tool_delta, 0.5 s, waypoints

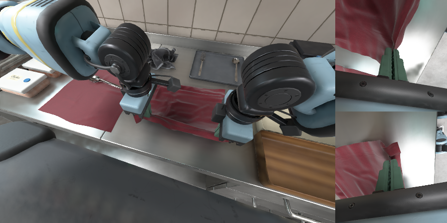R 149 321 156, 1 100 9, -28 9 -96, 2. L -65 321 226, 3 100 9, -29 9 -95, 2. Base. Head 17 54. Camera 392, 0 81 58, 100 0 0

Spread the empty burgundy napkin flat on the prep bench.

R500536536492500500499 L500537536492500500498 B500500500 E499500
